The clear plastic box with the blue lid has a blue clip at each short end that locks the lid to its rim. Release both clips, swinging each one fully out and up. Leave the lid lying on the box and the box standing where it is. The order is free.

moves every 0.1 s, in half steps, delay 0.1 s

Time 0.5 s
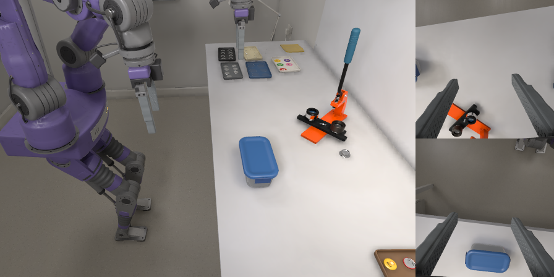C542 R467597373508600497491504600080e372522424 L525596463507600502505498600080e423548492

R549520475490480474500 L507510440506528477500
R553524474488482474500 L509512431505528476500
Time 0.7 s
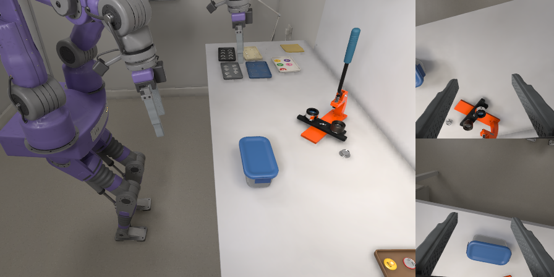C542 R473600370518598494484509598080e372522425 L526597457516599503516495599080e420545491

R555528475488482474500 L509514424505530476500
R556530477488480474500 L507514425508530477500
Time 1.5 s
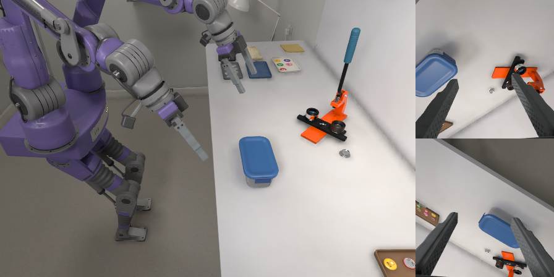C542 R495613361555582488466536587080e381523420 L529605424550587497551473582080e412541483

R547536482490482474500 L508524427505528476500
R546536485490482474500 L508526427506528477500
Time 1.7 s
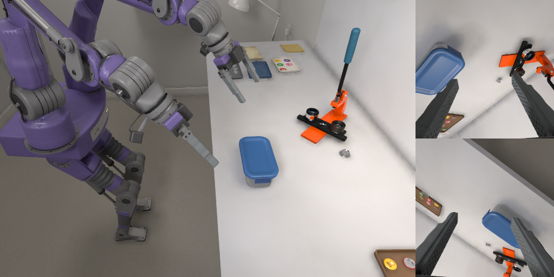C542 R501617359564576489464542583080e385524417 L530607416557582493557467575080e411542481

R546538485489480476500 L510530426508530477500
R544538487489480476500 L511532430508530477500
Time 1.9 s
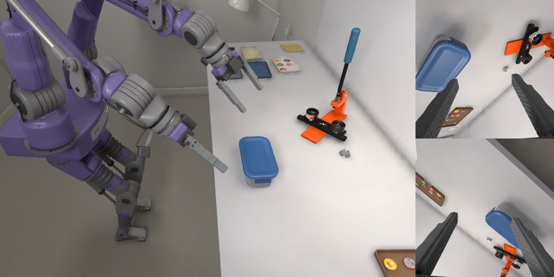C542 R506621357571569491462549578080e391525413 L531611408563577489562459567080e412543479

R544538487488482474500 L511536432505530476500
R543540490488482474500 L513538436505530476500
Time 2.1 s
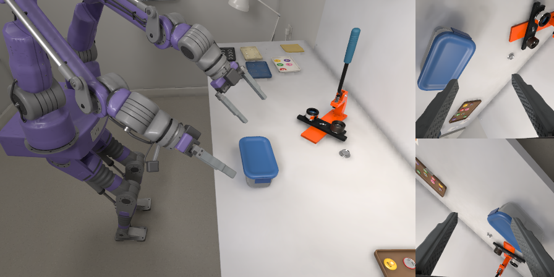C542 R510626356578562493462556573080e397528408 L532615401568571483565452559080e413545476

R543540491489480476500 L516542439506528477500
R544540493489480476500 L519546444506528477500
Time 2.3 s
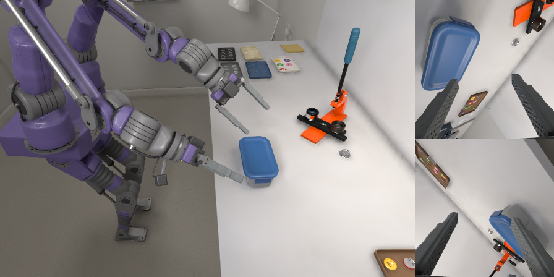C542 R515630355584554497462563568080e404532403 L534619394572566477566445551080e415548474

R541534496489484478500 L519544457505526480500
R531524499493488483500 L517534474504520484500
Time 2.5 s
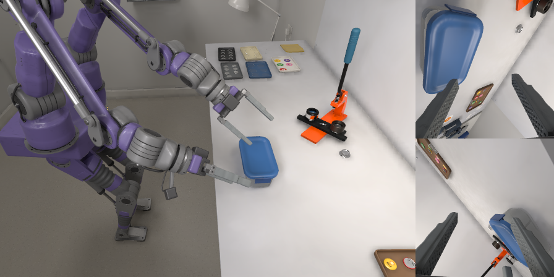C542 R520634354589546500464569563080e410537398 L536624389574560471566439543080e417551471

R518514503497492490500 L511520488502512491500
R507506502499496496500 L505508496
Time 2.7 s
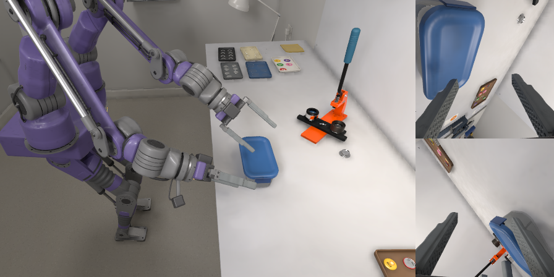C542 R522636354590543502465571561080e413540396 L538626387575558468566436539080e418553471

R500500500
L498500501500500500500
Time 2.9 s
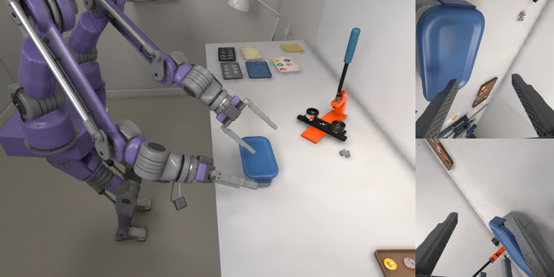C542 R522636354591542503465571561080e413540395 L538627387575557468566436539080e418554471

hold
R516508506 L500510500
